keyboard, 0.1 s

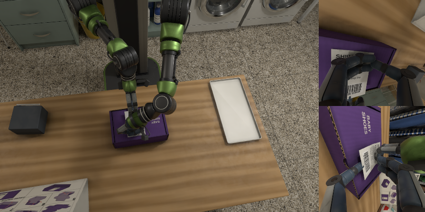R -62 891 383, 15 59 -79, 10 -81 -58, 31, tips 0 -27 145, 12 21 147, -12 21 146. L -82 920 296, -37 92 -14, -86 -40 -33, 0, tips 0 6 128, 12 -2 128, -12 -4 129. Base. Camera 1010, 5 91 42, 100 -6 0

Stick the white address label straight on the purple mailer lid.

R> w1
